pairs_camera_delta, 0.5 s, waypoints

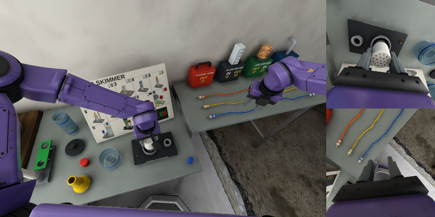R 376 -17 617, 7 42 90, 91 34 -23, 40. L -61 141 634, 0 60 80, -96 23 -17, 50. Base. Head 3 53. Camera 690, 0 -60 -80

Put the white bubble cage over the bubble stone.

R: position x=+0 y=+0 z=+0 | L: position x=+0 y=+7 z=+9 rotation rx=+0.1 ry=+0.1 rz=+0.0 grip=-3 | base forward=+0 left=+0 turn_left=+0.0
